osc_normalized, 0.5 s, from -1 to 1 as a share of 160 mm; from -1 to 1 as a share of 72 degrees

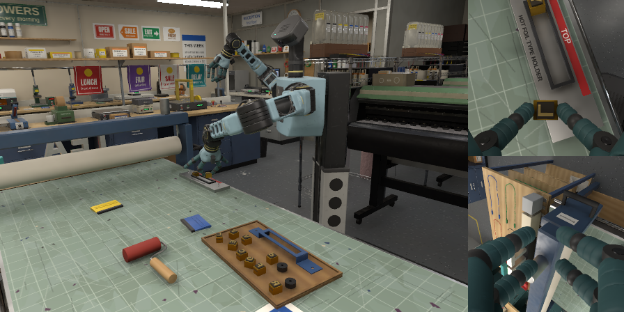R 420 -402 455, 52 -24 -82, -63 54 -56, 18, tips 19 -17 131, 19 17 131, -19 17 131, -19 -17 131. L 435 71 89, 19 -52 -83, -94 -35 0, 112, tips 19 92 115, 19 -92 115, -19 -19 132, -19 18 132. Base. Camera 318 1440 514, 0 -97 -26, -100 1 -3

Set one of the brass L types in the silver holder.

[0.000, -0.007, -0.002, 0.000, 0.000, 0.000, 0.68, 0.000, 0.000, 0.000, 0.000, 0.000, 0.000, 0.000, 0.000, 0.000, 0.000, 0.000, 0.000, 0.079, -0.321, -0.088, -0.002, 0.002, 0.167, -1.00, 0.000, 0.000, 0.000, 0.000, 0.000, 0.000, 0.000, 0.000, 0.000, 0.000, 0.000, 0.000, 0.000, 0.000, 0.000]
